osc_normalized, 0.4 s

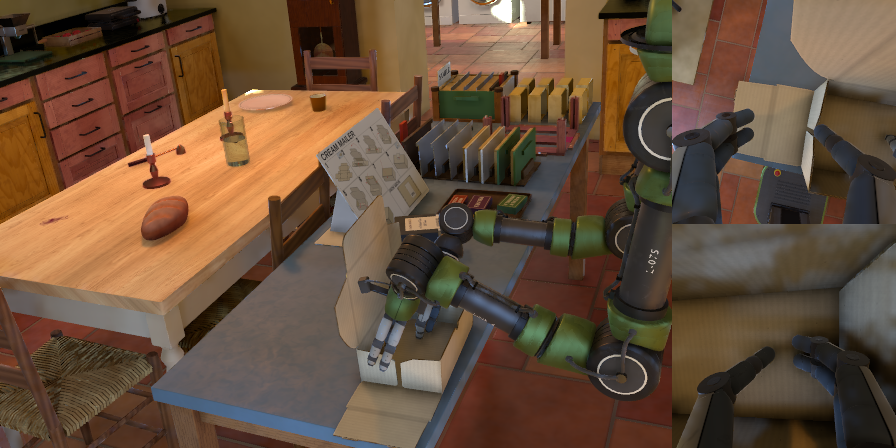R 552 -66 24, 28 11 -95, 8 -99 -9, 19, tips 0 -19 146, 12 17 146, -12 17 146. L 538 168 127, 37 9 -93, 13 -99 -4, 66, tips 0 42 145, 12 -40 147, -12 -41 147. Base. Camera 49 1240 915, 42 -81 -41, -90 -42 -11

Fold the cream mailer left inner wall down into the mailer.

[0.000, 0.000, 0.000, 0.000, 0.000, 0.000, 0.47, 0.000, 0.000, 0.000, 0.000, 0.000, 0.000, 0.000, 0.000, 0.000, -0.034, 0.159, 0.001, -0.362, 0.233, -0.113, -0.05, 0.000, 0.000, 0.000, 0.000, 0.000, 0.000, 0.000, 0.000, 0.000, 0.000, 0.000, 0.000]
